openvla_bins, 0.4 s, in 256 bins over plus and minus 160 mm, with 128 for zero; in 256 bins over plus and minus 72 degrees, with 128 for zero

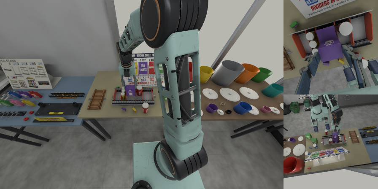R -87 -64 702, 1 62 78, 100 -1 0, 67. Base. Camera 1477, 0 -62 -78

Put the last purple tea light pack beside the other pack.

126 146 152 127 128 128 114 128 128 128
